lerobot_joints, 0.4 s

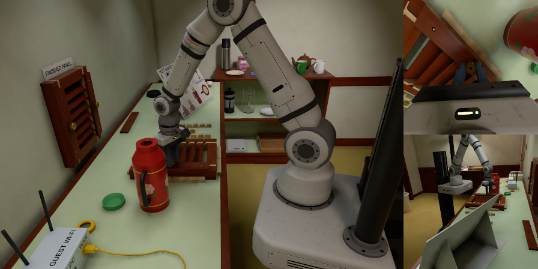R joints 10 29 119 0 31 12, 509 -80 866, 0 0 -100, 37 93 0, 25. Torso joints 484. Base. Camera 107 694 1401, 31 -84 -44, -94 -33 -3
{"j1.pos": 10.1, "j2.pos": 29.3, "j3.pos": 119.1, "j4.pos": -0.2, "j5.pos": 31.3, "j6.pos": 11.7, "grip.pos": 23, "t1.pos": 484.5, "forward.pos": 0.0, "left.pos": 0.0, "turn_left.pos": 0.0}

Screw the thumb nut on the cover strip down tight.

{"j1.pos": 10.1, "j2.pos": 29.1, "j3.pos": 119.1, "j4.pos": -0.3, "j5.pos": 31.6, "j6.pos": 38.2, "grip.pos": 36, "t1.pos": 484.6, "forward.pos": 0.0, "left.pos": 0.0, "turn_left.pos": 0.0}
